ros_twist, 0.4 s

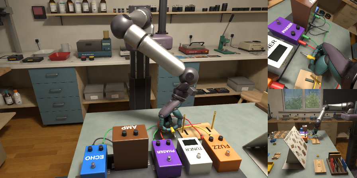R 572 51 43, 27 19 -94, -2 -98 -21, 0, tips 19 35 106, 19 57 108, 7 45 63, -10 43 56, -22 42 51. Base. Camera 1133 -158 499, -91 8 -41, 10 100 -1

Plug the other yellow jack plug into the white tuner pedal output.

twist: {linear: {x: 0.016, y: 0.009, z: -0.011}, angular: {x: 0.00, y: 0.00, z: 0.02}}
gripper: {position: 0.000}
thumb: {thumb_x: 0.000, thumb_y: 0.000, thumb_z: 0.000}
index: {index_x: 0.000, index_y: 0.000, index_z: 0.000}
middle: {middle_x: 0.000, middle_y: 0.000, middle_z: 0.000}
ring: {ring_x: 0.000, ring_y: 0.000, ring_z: 0.000}
little: {little_x: 0.000, little_y: 0.000, little_z: 0.000}
cmd_vel: {linear: {x: 0.000, y: 0.000}, angular: {z: 0.000}}
